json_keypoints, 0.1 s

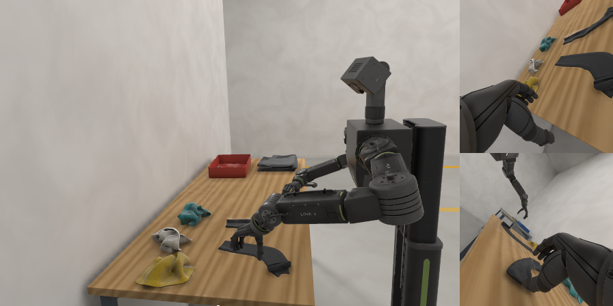R 358 -326 63, 25 59 -77, 30 71 64, 43, tips 12 12 104, 18 68 105, 3 68 105, -11 68 102, -23 70 92. L 459 354 162, 7 -5 -100, -82 57 -8, 66, tips 12 0 104, 18 -78 105, 4 -79 105, -11 -79 102, -23 -80 90. Base. Camera 302 1256 676, 21 -95 -22, -98 -20 -6
{"right": {"points": [328.4, -396.9, 155.2, 348.7, -348.2, 42.8, 367.6, -303.4, 83.6], "thumb": [12.1, 11.5, 104.4], "index": [17.9, 67.5, 105.5], "middle": [3.3, 67.6, 105.2], "ring": [-10.7, 67.7, 102.1], "little": [-23.3, 69.8, 92.0]}, "left": {"points": [450.4, 359.1, 281.5, 423.8, 378.3, 158.3, 493.8, 329.1, 165.5], "thumb": [12.4, -0.2, 104.3], "index": [17.8, -78.5, 105.1], "middle": [3.7, -78.7, 105.1], "ring": [-10.5, -79.0, 102.5], "little": [-23.0, -80.1, 89.5]}, "base": [0.0, 0.0, 0.000]}

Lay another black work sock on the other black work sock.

{"right": {"points": [334.9, -390.7, 187.8, 348.4, -351.3, 70.1, 367.5, -298.8, 109.9], "thumb": [13.1, 8.3, 104.4], "index": [17.9, 69.6, 105.5], "middle": [3.3, 69.7, 105.2], "ring": [-10.7, 69.8, 102.1], "little": [-23.3, 71.7, 92.1]}, "left": {"points": [450.4, 359.3, 281.5, 423.7, 378.3, 158.3, 493.9, 329.1, 165.5], "thumb": [12.4, 0.0, 104.3], "index": [17.8, -78.3, 105.1], "middle": [3.7, -78.6, 105.1], "ring": [-10.5, -79.2, 102.4], "little": [-22.9, -80.1, 89.4]}, "base": [0.0, 0.1, 0.000]}
